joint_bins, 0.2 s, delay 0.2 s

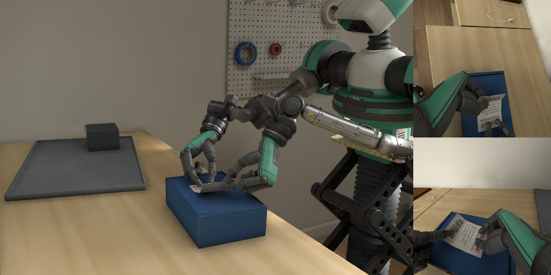R joints 64 9 -47 67 39 -51 60, 687 64 84, 8 65 -76, 99 -11 1, 5, tips 15 32 124, 15 60 125, 6 44 74, -10 40 66, -22 39 60. L joints 63 32 -49 91 34 -84 153, 668 147 100, 66 -52 -55, -8 -77 64, 0, tips 15 -35 124, 17 -50 125, 6 -45 65, -10 -42 57, -22 -41 52. Torso joints 232. Base. Camera 1112 844 430, -47 -85 -26, -88 48 1

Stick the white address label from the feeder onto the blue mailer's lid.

128 128 128 128 128 128 128 20 128 128 129 128 128 128 128 128 128 128 128 128 128 128 128 128 128 128 128 128 128 128 50 128 126 128 128 130 129 128 129 130 128 130 130 127 127 128 128 128 128 128
